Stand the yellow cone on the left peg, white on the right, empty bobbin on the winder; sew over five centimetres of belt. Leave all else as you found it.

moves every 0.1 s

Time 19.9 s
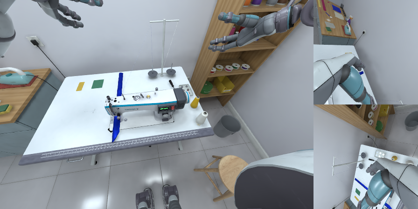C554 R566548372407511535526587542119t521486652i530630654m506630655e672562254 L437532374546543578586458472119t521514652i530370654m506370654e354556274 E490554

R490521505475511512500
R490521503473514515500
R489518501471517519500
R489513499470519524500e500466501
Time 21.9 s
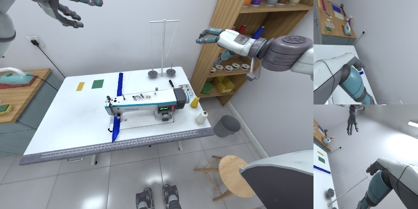C554 R567569374475569568435436541119t521486652i530630654m506630654e674528245 L437532374546543578586458472119t521514652i530370654m506370654e354556274 E490554

R518518498474523528500
R518518497476522527500
R519520496478522525500
R520520496479522523500e501500492
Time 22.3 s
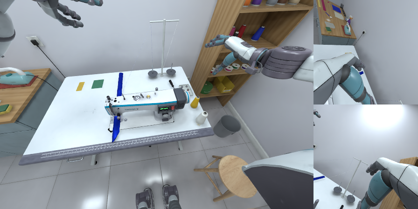C554 R574578372465578551480440578119t521486652i530630654m506630654e675527241 L437532374546543578586458472119t521514652i530370654m506370654e354556275 E490554

R519520495480521522500e502502491
R518520493482520520500e501501492
R517520492483520518500e501500493
R516520492485519516500e501500494
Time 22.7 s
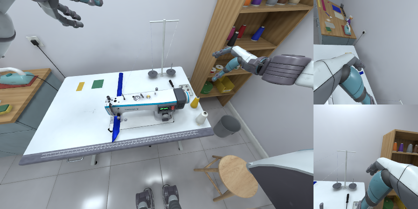C554 R580585369455578543516460590119t521486652i530630654m506630654e675527238 L437532374546543578586458472119t521514652i530370654m506370654e354556274 E490554

R515519492486517515500e501501494
R514517491488516513500e501501494
R513515491489515511500e500501496
R511514492490513510500e500501497
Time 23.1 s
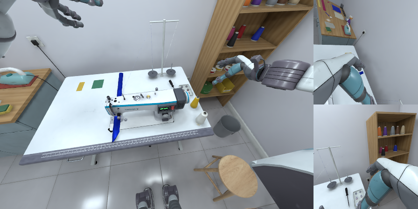C554 R587593365449576540546485587119t521486652i530630654m506630654e675528236 L437532374546543578586458472119t521514652i530370654m506370654e354556275 E490554

R509513493492511508500e501501496
R507510494494509506500e501501496
R506508495495507505500e500501498
R505506496496505504500e500500498
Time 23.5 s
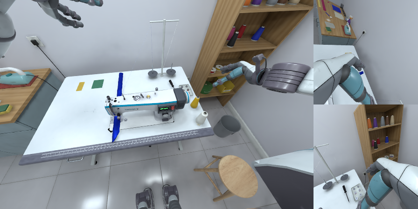C554 R589597363446574540557497582119t521486652i530630654m506630654e676528234 L437532374546543578586458472119t521514652i530370654m506370654e354556274 E490554

R503504497497503502500
hold
R500499500500501500500
hold
